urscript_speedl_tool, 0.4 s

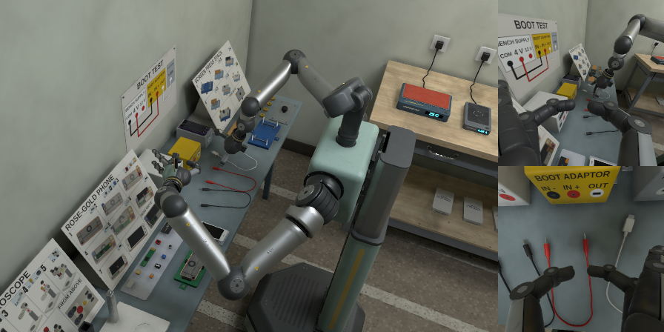R 15 1402 1527, -34 94 5, 28 5 96, 16, tips 0 -18 129, 23 101 131, 0 16 130, -23 101 131. L -121 1133 1220, 13 21 97, 99 2 -13, 16, tips 0 18 129, 23 -102 129, 0 -16 131, -23 -102 129. Base. Camera 1473, 6 68 73, 100 -9 0

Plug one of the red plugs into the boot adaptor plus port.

speedl(in_tool([0.009, 0.016, 0.008, -0.16, 0.02, -0.07]), a=5) # right
rq_move(222) # right
set_thumb([0.000, 0.000, 0.000]) # right
set_index([0.000, 0.000, 0.000]) # right
set_middle([0.000, 0.000, 0.000]) # right
set_ring([0.000, 0.000, 0.000]) # right
speedl(in_tool([0.000, 0.000, 0.000, 0.00, 0.00, 0.00]), a=5) # left
rq_move(223) # left
set_thumb([0.000, 0.000, 0.000]) # left
set_index([0.000, 0.000, 0.000]) # left
set_middle([0.000, 0.000, 0.000]) # left
set_ring([0.000, 0.000, 0.000]) # left
set_base([0.000, 0.000, 0.000])
